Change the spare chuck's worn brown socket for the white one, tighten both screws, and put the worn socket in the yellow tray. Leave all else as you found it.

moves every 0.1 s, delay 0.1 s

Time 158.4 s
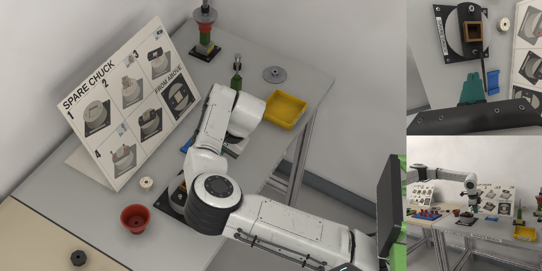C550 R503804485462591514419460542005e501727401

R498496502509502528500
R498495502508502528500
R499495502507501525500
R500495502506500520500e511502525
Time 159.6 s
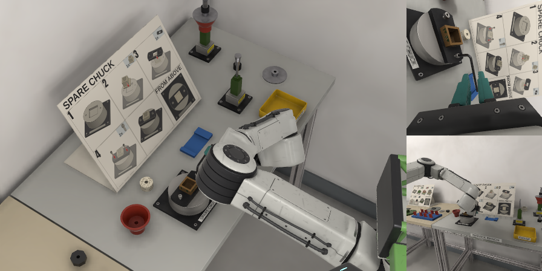C550 R500802486421551535459415532019e506722413

R494504502500501500500
R498501500
hold
R500499501500500499481
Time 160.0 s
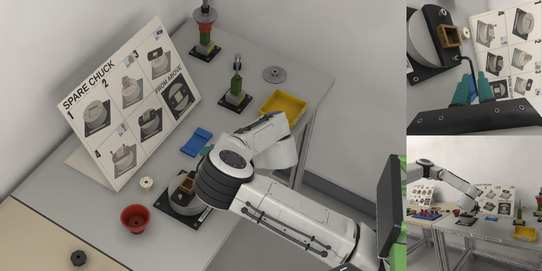C550 R497804487423551537459415532019e505723411

hold
R500500500500500500500
hold
hold
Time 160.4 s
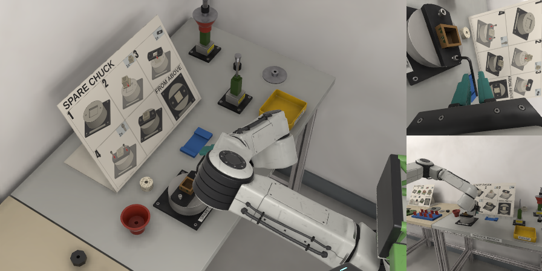C550 R497804487423552537458415532019e505723411

hold
hold
hold
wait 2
R499499500503495499500
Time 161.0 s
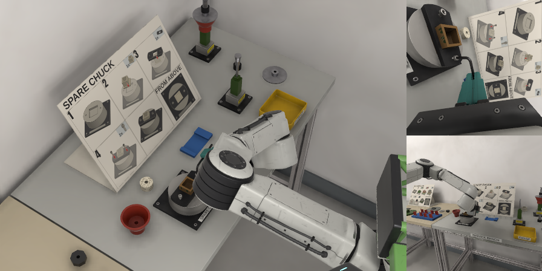C550 R497804487423552537458415532004e505723411

R496498500505489499500
R494497500506485499500e503508511
R492497500506482499500e504509513
R492498500504482500500e505510515
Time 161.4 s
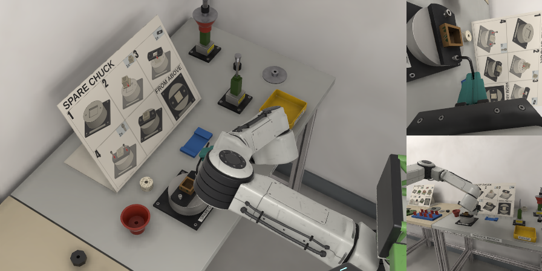C550 R496803488419551529454414522004e506726414

R493499500502482500500
R493499500501482500500
R493500499500483500500
R493500499500483500500
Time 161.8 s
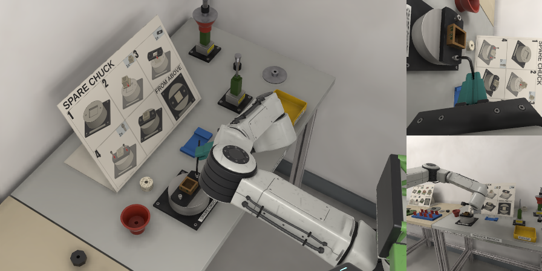C550 R493803488414551508449414505004e508731420

R493500498500483501500
R493500498500483501500e509508515
R494500498500483500500e511504517
R494500497500483500500e512500516
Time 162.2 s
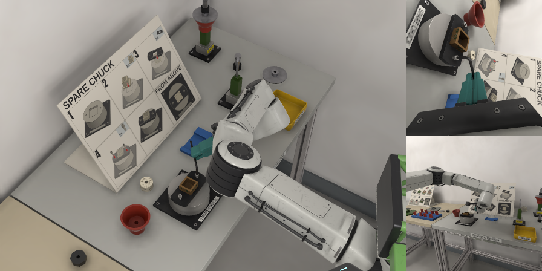C550 R490803487415550486450414492004e512736427

R494500497501483500500e511503515
R495500497500485500500e511503514
R496499498500489500500e510499512
R498496499500494501500e507496508
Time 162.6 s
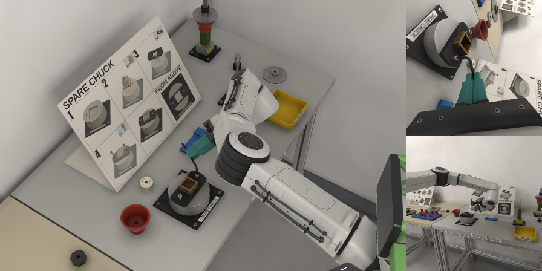C550 R487803486421551465454414480004e517737434

R499491500501498501500
R500484502506498501500
R499479505513495501500
R498481509526489503500
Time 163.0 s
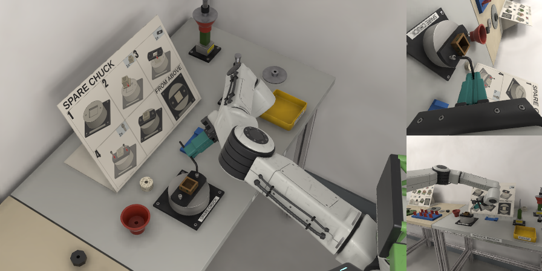C550 R486799486423551462456414474004e518734435

R498486512537484504500
R498492513542480503500
R498495513543478501500
R500500512542476499500
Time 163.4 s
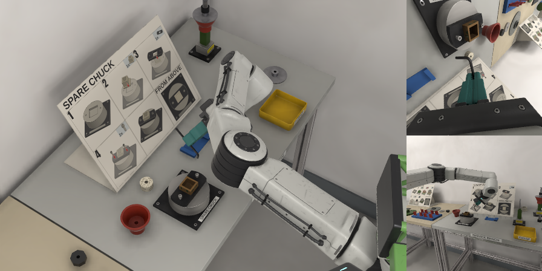C550 R486793491428564474470437429004e513732428

R501504512541475498500e486513480
R503508514540474496500e488515482
R505510515539473494500e490518485
R507513517538471491500
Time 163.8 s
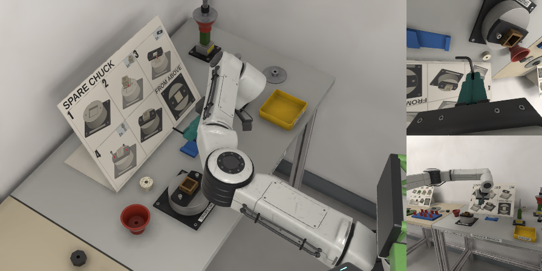C550 R486795497437578493502492400004e507737420

R508515520537470490500
R510518524536470488500
R512521526534471487500e499533494
R511527524528475487500e502532497
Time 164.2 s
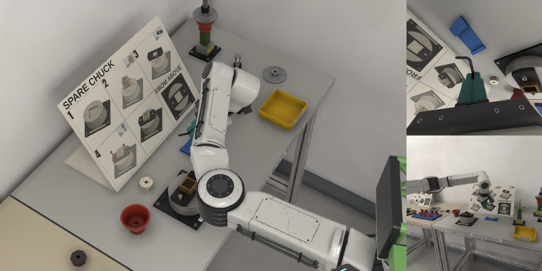C550 R490801505450585513546539420004e505750416

R509533520521481489500e505533501
R506537512512489494500e505529500
R503535505505496498500e504522498
R501528501e503516498
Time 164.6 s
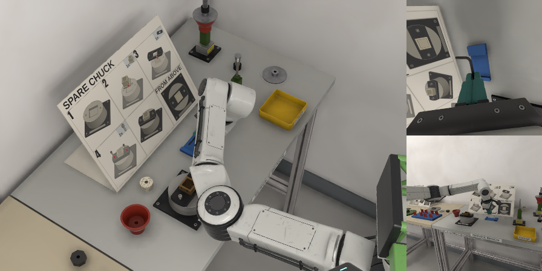C550 R494814513458587526572550452004e506763416

R500519500e502509499
R500509500500500500500e501504500
hold
hold
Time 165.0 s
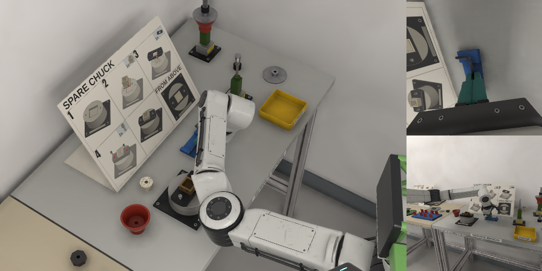C550 R494823514458587527573550453004e507767416

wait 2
R500501500
R500503500
R501504500
R501504500500500500510
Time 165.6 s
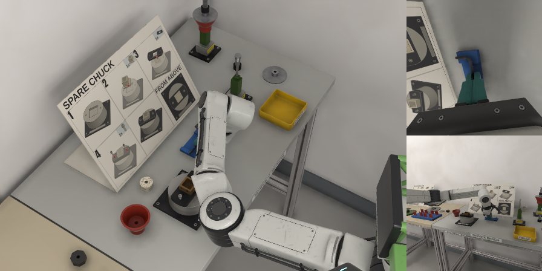C550 R494824514458587527573550453004e508768416

R500503500500500500508
hold
hold
hold
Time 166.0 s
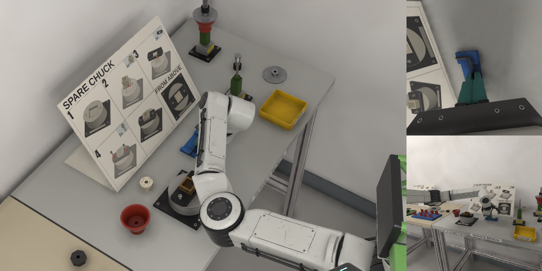C550 R494825514457586527572551453005e508768416

hold
R501502499500500499500
hold
hold
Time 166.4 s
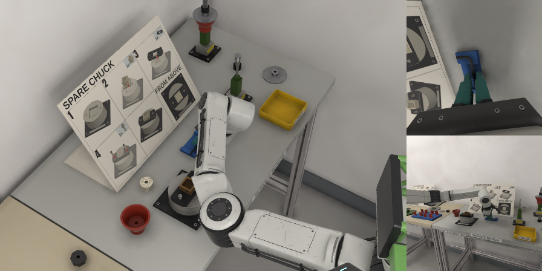C550 R494825514458586527573550453011e508768416

R503496498
R506490496
R506479492499500499500
R504471487498500497500
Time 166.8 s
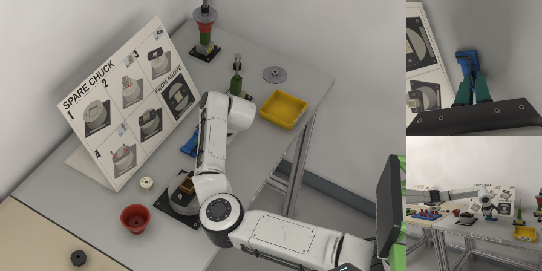C550 R495823513458587527573550453012e507768415

R500463480497500495500e490481487
R496460472495500492500e488478482
R492470459493500488500e487484474
R490484448491500485540e488495468
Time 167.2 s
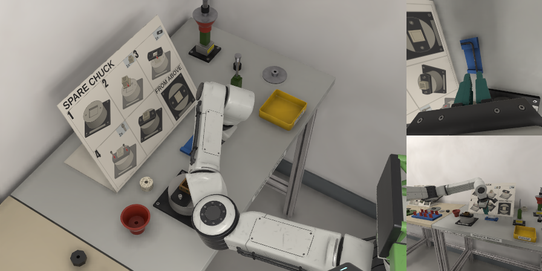C550 R495808505464590523576543451012e503761409

R489496442489500483540e490503465
R490502442489500483540e492504466
R490505448490500485540e494504470
R492504458492500487540
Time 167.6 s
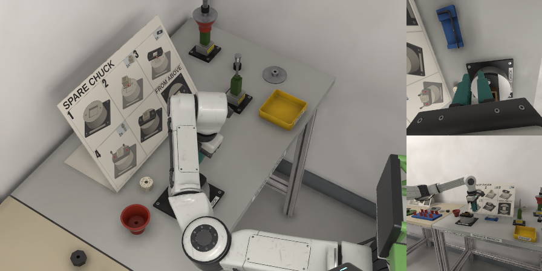C550 R490805482486599509583517446022e498760395

R495504471494500491500
R497502482496500494500
R499501492
hold
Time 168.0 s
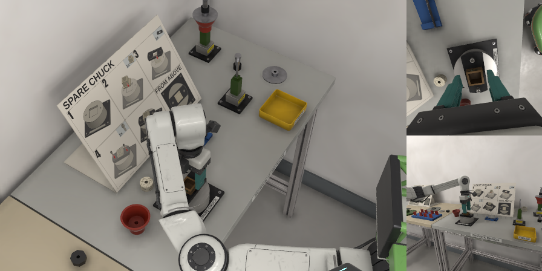C550 R488806468499600500584501445058e497762387

hold
R500503500
R500508499
R500514499
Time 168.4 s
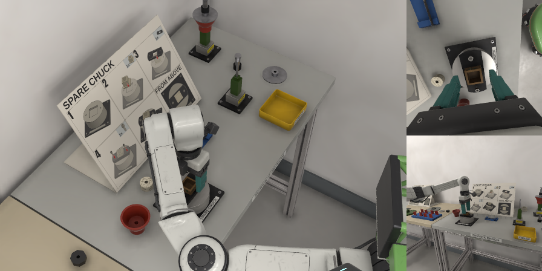C550 R487807468500600500584500445062e497762387

R500518500
R500516501
R500511500
R501505500
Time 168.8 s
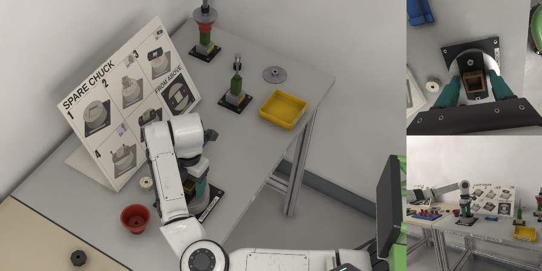C550 R487814468500600500584500445062e498766387

R501502500
hold
R500500500500500500460
R500499500500500500460
R500499500500500500460
hold
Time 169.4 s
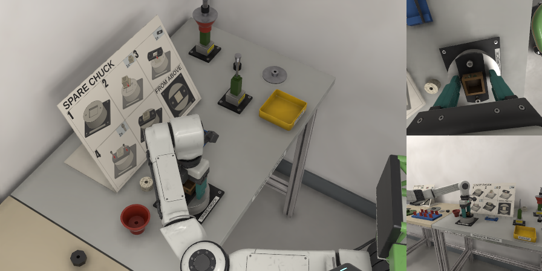C550 R487815468500600500584500445062e498767387

R500500500500500500460
R500500500500500500460
R500500500500500500490
R500500500500500500490
R500500500500500500490
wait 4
R500498500
R500496500
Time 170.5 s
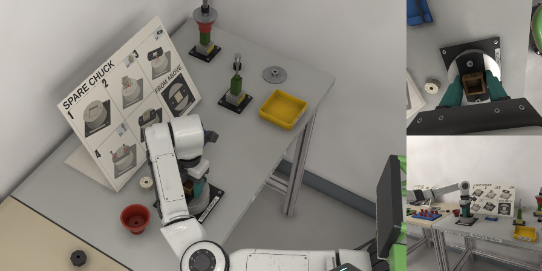C550 R487815468500600500584500445048e498767387

R500493500
R501493500e499494499
R501495500e499494499
R500496500
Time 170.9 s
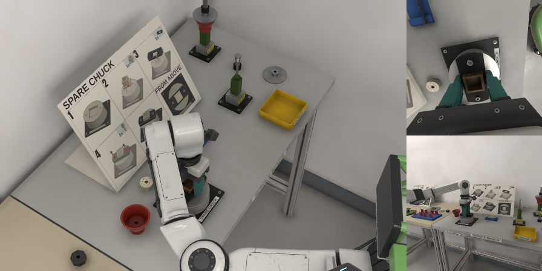C550 R487813468500600500584500445048e498766387

hold
R500498500
hold
R500498500
R500494500
R500489500
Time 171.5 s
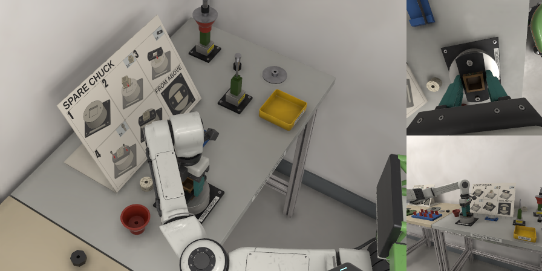C550 R487813468500600500584500445048e498765387

R501485500
R502482500
R506478505
R514476512e498479511
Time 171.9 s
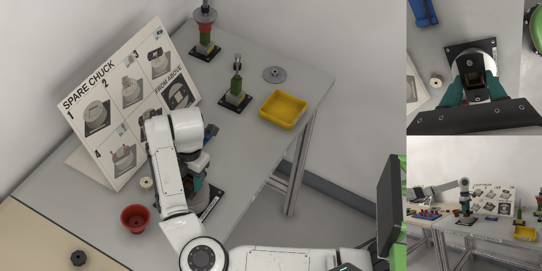C550 R488807468500600500584500445048e497763387

R527484523e500479520
R539493532e504489528
R545499538e508498536
R546499539e511499540
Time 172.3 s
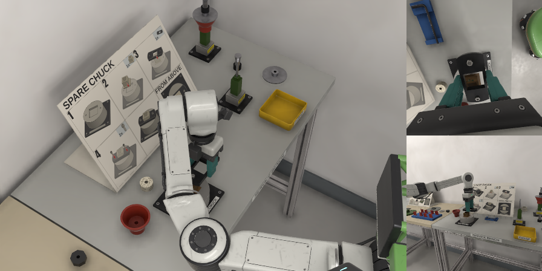C550 R498801477500600500584500445048e498756395

R545500538e513500539
R542503535e514501536
R530516524e512509526
R516529514e508516512
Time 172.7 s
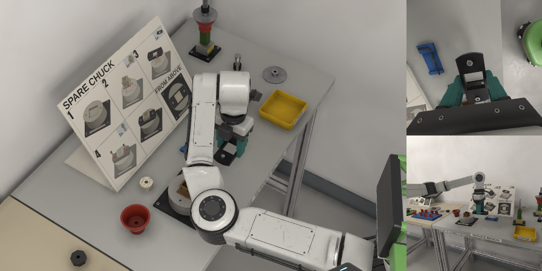C550 R518802492500600500584500445048e504756412

R506536505e505520503
R502535501e503519498
R500526499e502514497
R500516500e501508497
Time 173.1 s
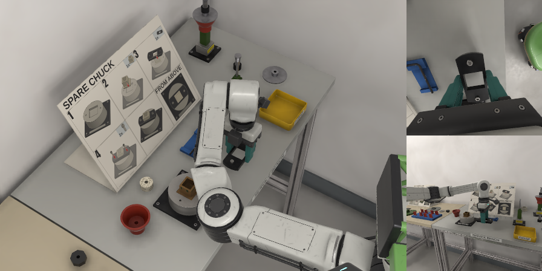C550 R522816496500600500584500445048e506764415

R500506500
hold
hold
hold
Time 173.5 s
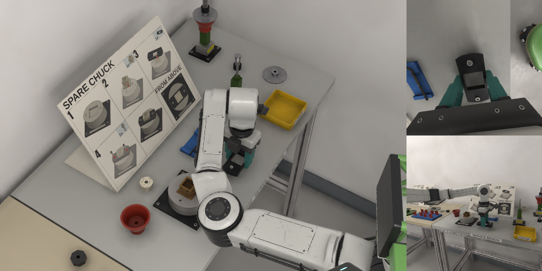C550 R522821496500600500584500445048e507766415

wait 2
R500503500
R500507500
R501510500
R501510500
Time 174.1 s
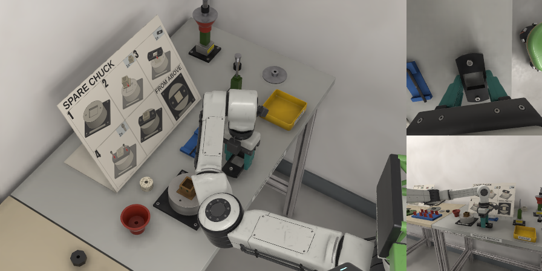C550 R522823496500600500584500445048e507767415

R500509500
R500505500
R500502500
hold
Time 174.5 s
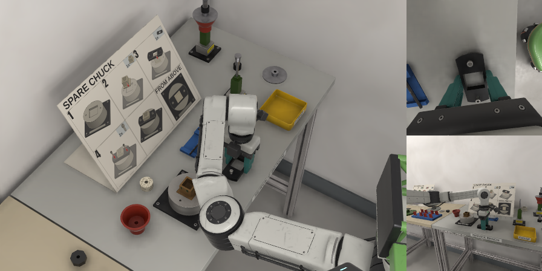C550 R522827496500600500584500445048e508769415

hold
R500500500500500500512
hold
hold
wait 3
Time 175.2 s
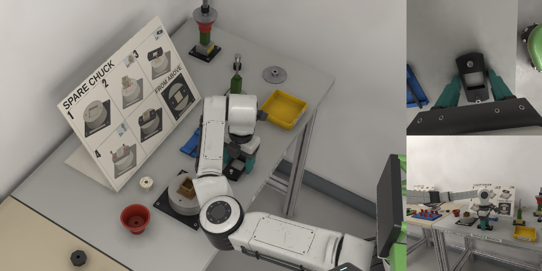C550 R522827496500600500584500445060e508769415

R501500500
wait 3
R500493500
R500485500
R500472500
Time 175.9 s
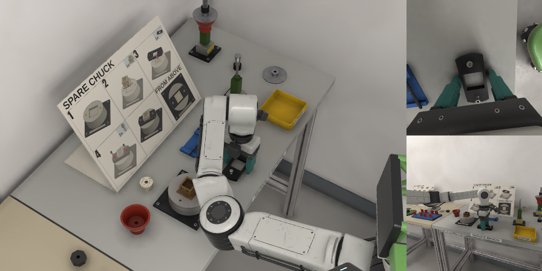C550 R522826496500600500584500445060e508769415

R498462499e495479501
R490456492e491474493
R480458483500499500492
R468473472
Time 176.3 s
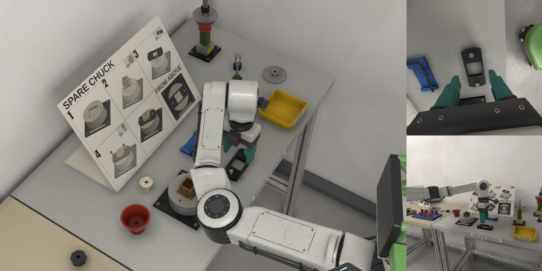C550 R520812495500600500584500445060e505761414

R458490464
R453499460e487499458
R454500460e489496460
R459500465
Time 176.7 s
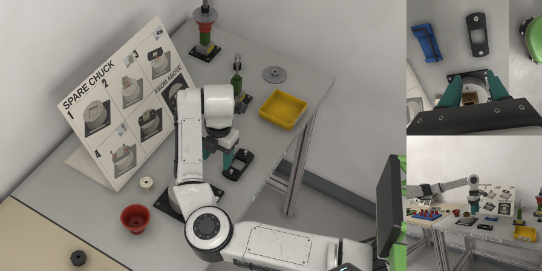C550 R504805481500600500584500446052e499758399

R465501471
R477503481
R488505489
R496504496
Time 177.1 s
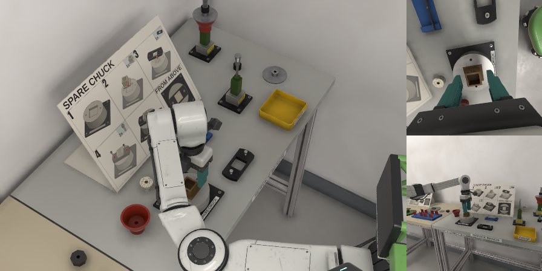C550 R489805469500600500584500446052e497758387

hold
R500499500
hold
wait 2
R500505500
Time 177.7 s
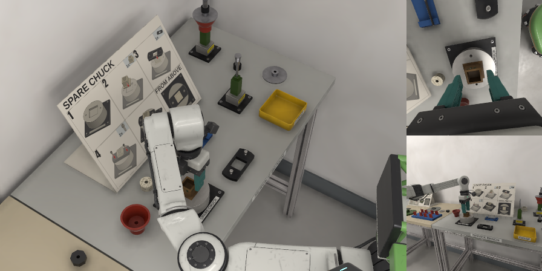C550 R487806468500600500584500446052e497759386

R500510500
R500513500
R500512500
hold
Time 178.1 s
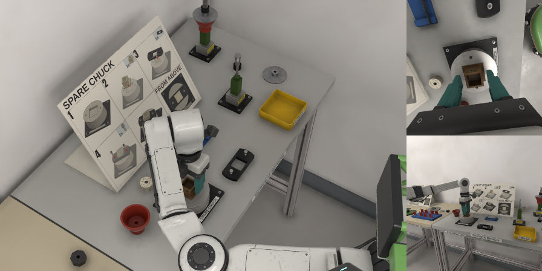C550 R487810468500600500584500446052e497761386

R500502500
hold
R500500500500501500460
R501500500500501500460
R501500500500500500460
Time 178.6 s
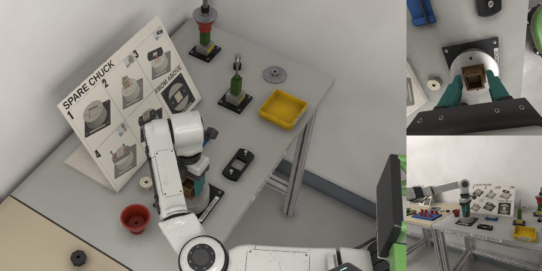C550 R487812468500600500584500446052e497762386

hold
R500499500
R500499500500500500460
R500499500500500500464
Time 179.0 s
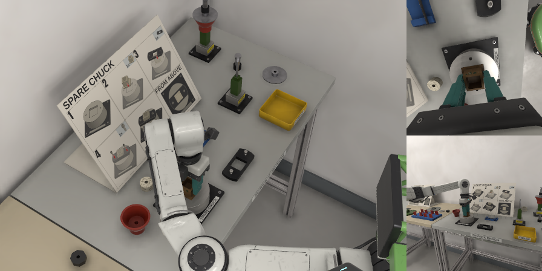C550 R487812468500600500584500446036e497762386

hold
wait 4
R500495500
R500490500
R501482500
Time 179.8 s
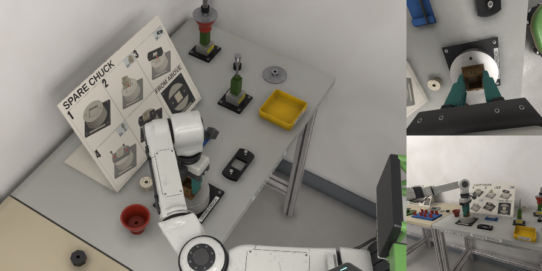C550 R487811468500600500584500446036e497762386

R502477502500501500500e498485503
R511477512500507500500e499482512
R522480525500515500500
R532488536500521500500
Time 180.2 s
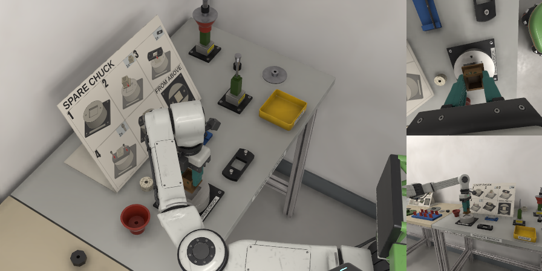C550 R489803470500600500582500442036e496756388

R537495542500525500500
R539500545500527500500
R539500546500527500500e515493545
R540499546500527500500
